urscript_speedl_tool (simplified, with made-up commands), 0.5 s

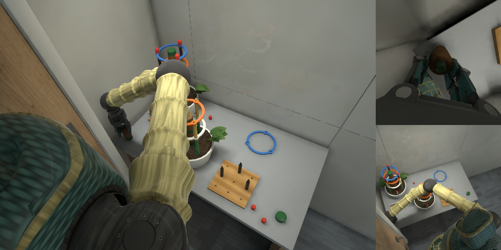R -447 964 785, 0 100 0, 98 0 19, 43. Base. Camera 1051, -8 77 64, 100 10 0

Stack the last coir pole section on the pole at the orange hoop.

speedl(in_tool([0.000, 0.000, -0.106, 0.00, 0.00, 0.00]), a=5)
rq_move(181)
set_base([0.000, 0.000, 0.000])
